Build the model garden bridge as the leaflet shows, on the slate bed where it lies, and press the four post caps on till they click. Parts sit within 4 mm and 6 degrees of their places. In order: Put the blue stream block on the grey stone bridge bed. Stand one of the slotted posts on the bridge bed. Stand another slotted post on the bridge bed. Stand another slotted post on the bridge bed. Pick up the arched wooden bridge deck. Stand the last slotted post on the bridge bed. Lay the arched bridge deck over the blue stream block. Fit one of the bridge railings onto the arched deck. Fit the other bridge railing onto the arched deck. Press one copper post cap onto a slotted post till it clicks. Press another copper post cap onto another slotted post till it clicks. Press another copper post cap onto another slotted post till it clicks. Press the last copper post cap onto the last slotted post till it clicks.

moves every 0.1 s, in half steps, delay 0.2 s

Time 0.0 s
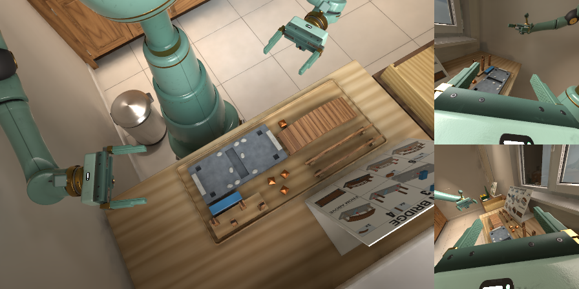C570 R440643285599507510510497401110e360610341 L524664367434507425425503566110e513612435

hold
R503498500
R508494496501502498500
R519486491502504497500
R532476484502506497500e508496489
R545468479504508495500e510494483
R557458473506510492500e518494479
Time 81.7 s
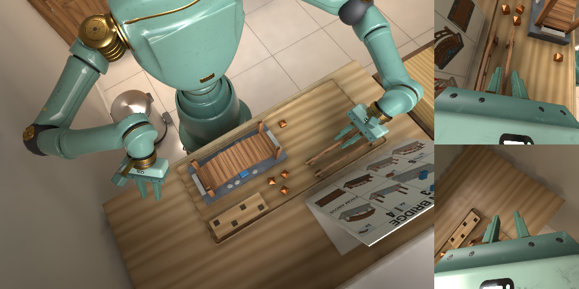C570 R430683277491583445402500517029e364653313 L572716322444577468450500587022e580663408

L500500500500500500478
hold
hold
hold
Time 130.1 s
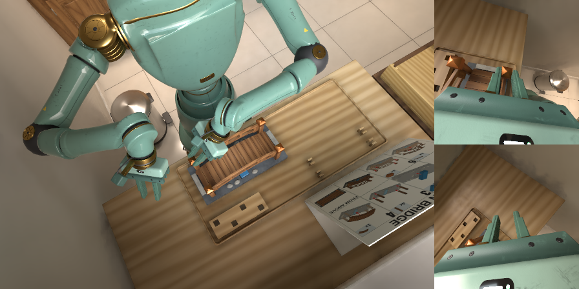C570 R429683277491583445402500517029e364653313 L455700307441573466450500587022e544667369

hold
L501492503
L505474503
L516454505
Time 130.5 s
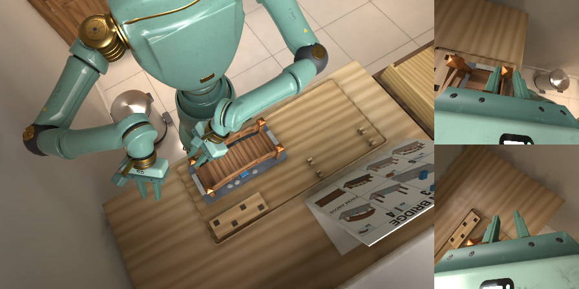C570 R429683277491583445402500517029e364653313 L455701307441574466450500587028e544667369

L539440509501500498500
L562436514502500497500
L581446516502500497500
L593460520502500497500
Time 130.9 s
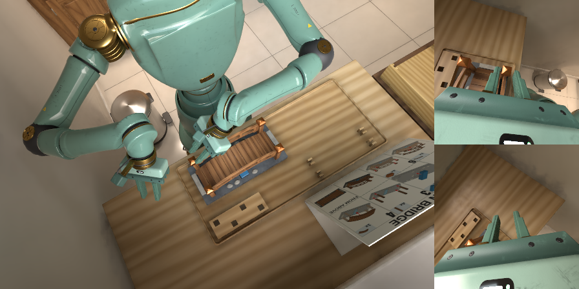C570 R429683277491583445402500517029e364653313 L460692308442574467450500586028e548662370

L594476522503500495500
L585490518
L567498512
L548504510501500498500
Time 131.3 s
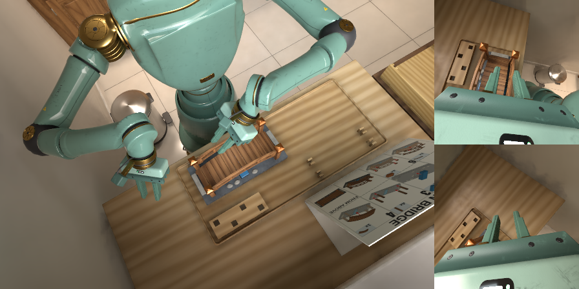C570 R430683277491583445402500517029e364653313 L479683312444576467449500586028e561655378

L524504507
hold
hold
L500498500
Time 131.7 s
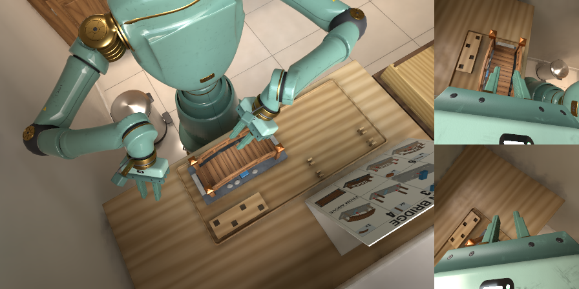C570 R430683277491583445402500517029e364653313 L490683315445577468449500586028e568655385

L503498502501500498522
L522494513
L543490526
L565486536
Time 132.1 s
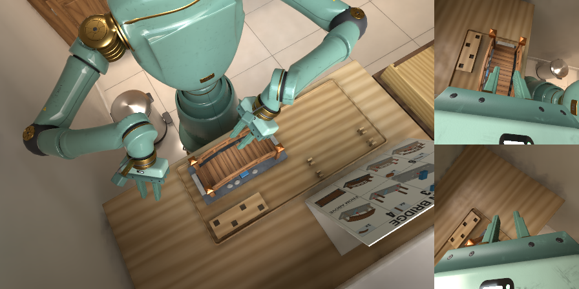C570 R429683277491583445402500517029e364653313 L490683315446578468450500586045e568654384

L577486543
L582486547
L585484549
L585484549
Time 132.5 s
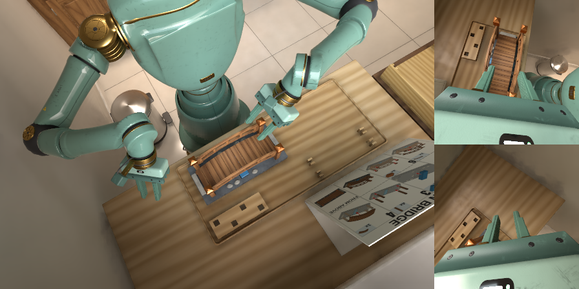C570 R430683277491583445402500517029e364653313 L505680323446577468449500586050e576653396

L583484548
L580486546
L571486540
L557488534
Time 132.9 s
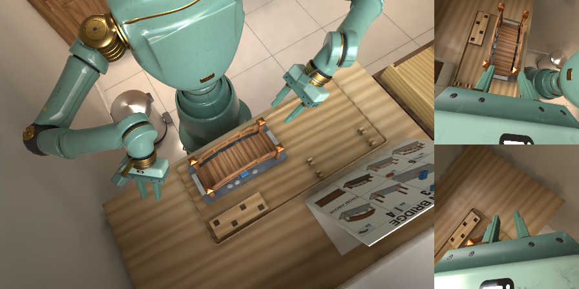C570 R430683277491583445402500517029e364653313 L524676334446577467449501586050e584651413

L541492525
L521496512
hold
L500500500
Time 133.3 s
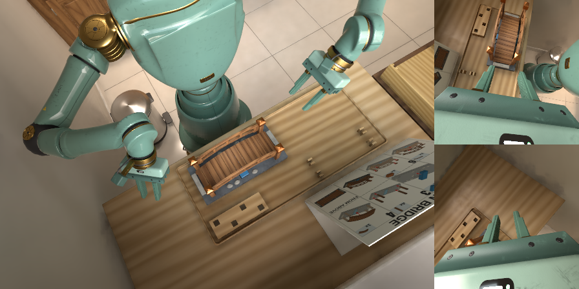C570 R430683277491583445402500517029e364653313 L535674341445577468449500586050e586649425

L500500500
hold
hold
hold
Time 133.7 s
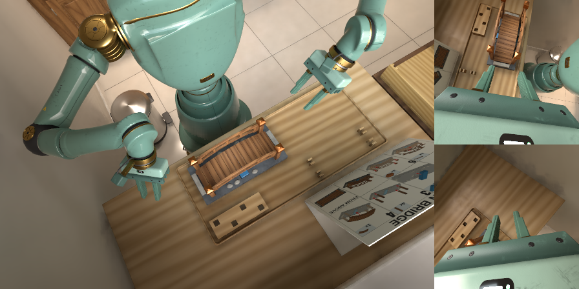C570 R429683277491583445402500517029e364653313 L535674341445577468449500586050e586649425

hold
hold
hold
hold
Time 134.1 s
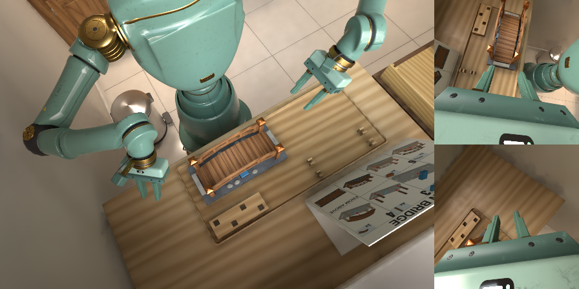C570 R430683277491583445402500517029e364653313 L535674341445577468449500586050e586649425

done
